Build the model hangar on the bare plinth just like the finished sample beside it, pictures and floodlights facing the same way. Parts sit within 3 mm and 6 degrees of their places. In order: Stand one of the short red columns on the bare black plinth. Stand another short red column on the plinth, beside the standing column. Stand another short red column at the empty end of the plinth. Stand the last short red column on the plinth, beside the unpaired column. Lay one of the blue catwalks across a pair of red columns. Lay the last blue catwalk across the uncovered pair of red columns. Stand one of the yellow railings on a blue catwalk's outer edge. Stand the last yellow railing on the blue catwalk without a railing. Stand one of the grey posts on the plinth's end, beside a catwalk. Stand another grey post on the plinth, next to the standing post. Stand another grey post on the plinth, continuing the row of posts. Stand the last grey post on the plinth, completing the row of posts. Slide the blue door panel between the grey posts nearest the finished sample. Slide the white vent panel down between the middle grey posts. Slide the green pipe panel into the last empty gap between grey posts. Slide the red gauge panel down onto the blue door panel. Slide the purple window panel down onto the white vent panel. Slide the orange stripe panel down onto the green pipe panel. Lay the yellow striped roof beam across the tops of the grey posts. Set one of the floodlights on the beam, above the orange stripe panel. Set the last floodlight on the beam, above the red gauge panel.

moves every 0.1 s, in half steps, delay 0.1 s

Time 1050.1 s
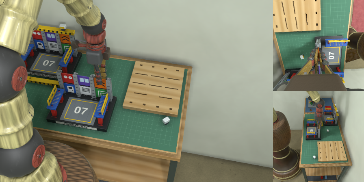C550 R461733465501600500479500402007e440582397

hold
hold
hold
R499480496
R499460496
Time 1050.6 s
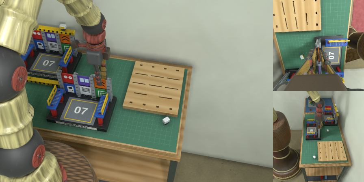C550 R461733465501600500479500402015e440582397

R499444498
R494442499
R471446510
R441454523500500500516
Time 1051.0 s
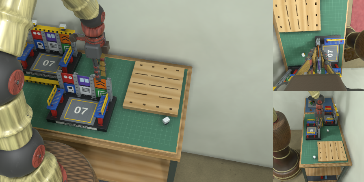C550 R461724465501600500479500402015e438577392

R412476534
R396492542
R389504542
R389506542
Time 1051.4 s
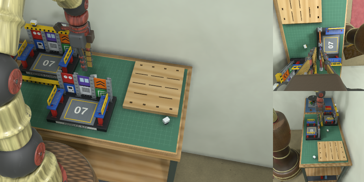C550 R445718471501600500479500402015e431575392

R391508539
R394510539
R397518537
R402530536501498502500
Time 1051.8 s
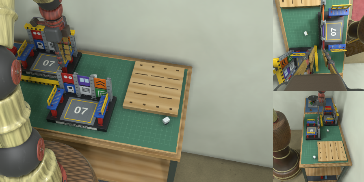C550 R423720480502600500479500402031e422578398

R411546533
R422558530
R439572524
R453580517
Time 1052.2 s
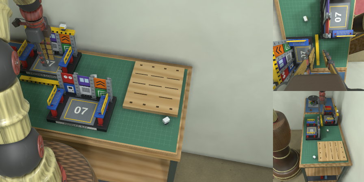C550 R404728488502600499480500402031e413586408

R468586509
R478584507
R491578501
R497564499
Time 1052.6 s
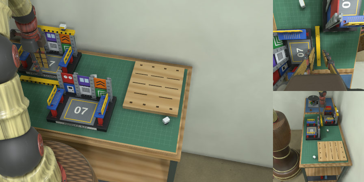C550 R396744491501600499480500402031e408596417

R501542497
R501522497
hold
hold
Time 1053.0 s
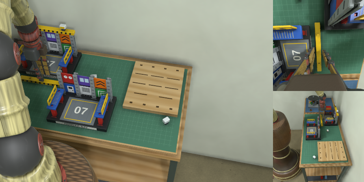C550 R395754492501600500480500402031e407602422

hold
hold
R502516496
R501530494501500502500
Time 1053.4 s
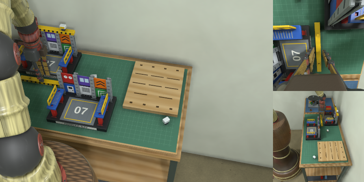C550 R395754492501600500480500402031e407603422

R501540494
R501534497
R502522496
hold
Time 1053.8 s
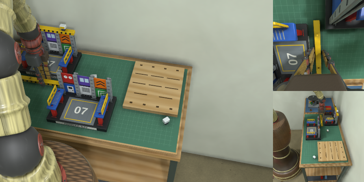C550 R395762491500600500480500402031e407607424

R502498499
R501498497500500500479
hold
hold
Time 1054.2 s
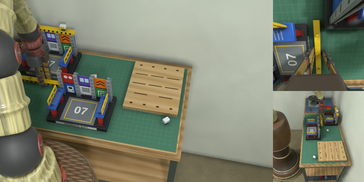C550 R395762491500600500480500402031e407608425

hold
hold
hold
hold
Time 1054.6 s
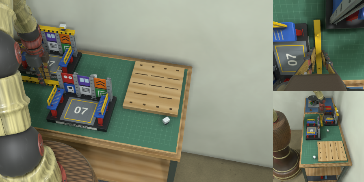C550 R395762491500600500480500402022e407608425

hold
hold
hold
R501478497
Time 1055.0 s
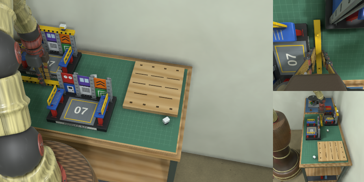C550 R395762491500600500480500402021e407608425

R502452496
R507420496
R515400490
R524390489
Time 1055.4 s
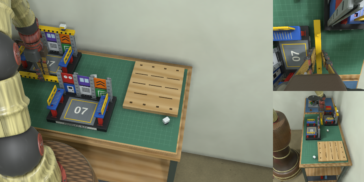C550 R396752491500600501480501402021e408602421

R534392482
R548400475
R562406471
R575420465
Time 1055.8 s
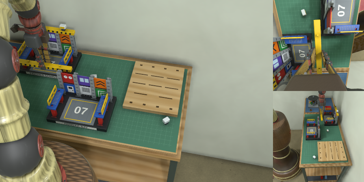C550 R403731487500600501480501402021e413588410

R585434458
R594450454
R601462453499502498500
R602474451
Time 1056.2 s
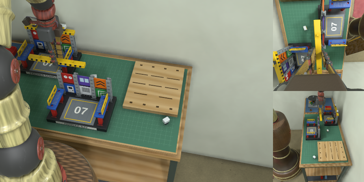C550 R420718479500600501480501402021e421578398

R602486451
R593500455
R580514461
R552522473
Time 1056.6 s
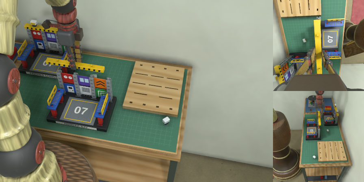C550 R440716471500600501479501402021e429574390

R526526485
R508520494
R501514497
R501504497
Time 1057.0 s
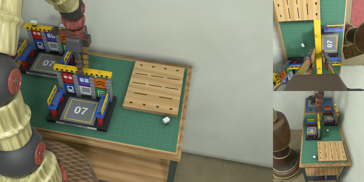C550 R445721468500600500479500402021e431576391

hold
hold
hold
R502508499
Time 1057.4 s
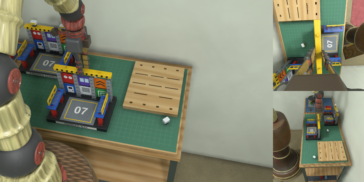C550 R444722468501600500479500402021e431576392

R502516499
R502522496500502500500
R502518496
R501510494
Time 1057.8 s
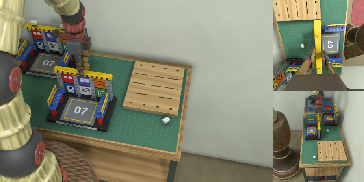C550 R445725468501600500478500402021e432577393

R501502497
hold
hold
R501502497500500500512
hold
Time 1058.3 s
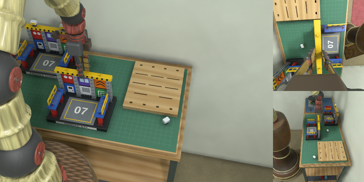C550 R445725468501600500478500402021e432578394

hold
hold
hold
hold
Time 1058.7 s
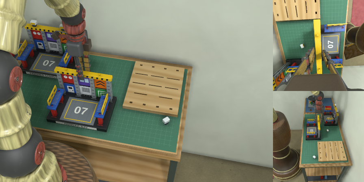C550 R444726468501600500478500402033e432578394

hold
hold
R502482496
R502464499
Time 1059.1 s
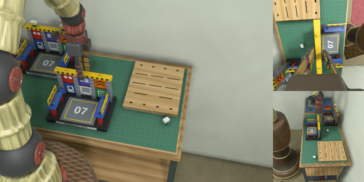C550 R444726468501600500478500402033e432578394

R504448509500496500500
R505450523500492500500
R511468557500484500500
R515492581500476500500
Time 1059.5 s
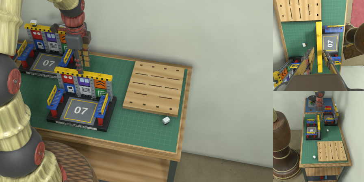C550 R445717471501600500481500402033e431575391

R518526589498474501500
R516548578500476500500
R512566554500482500500
R508572538503486501500
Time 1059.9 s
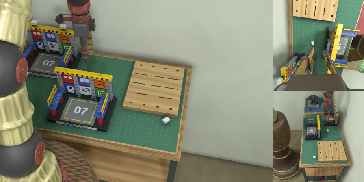C550 R448721488500600499497499400033e434582404

R505578523503492501500
R506582516504494499500
R504584509
R502580503502498499500
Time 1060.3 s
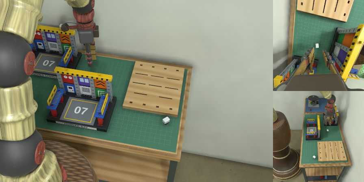C550 R449736495500600499505499400033e436593415

R503568501
R501554497
R502534496
R502518496
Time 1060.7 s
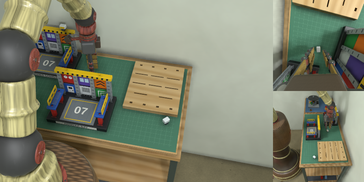C550 R449751496501600499505499400033e437602422

R502504499
hold
hold
hold
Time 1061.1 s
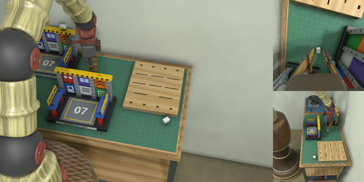C550 R449753496501600500505500400033e437603423

R502514496501498502500
R503528498
R502538496
R502532499
R501518497
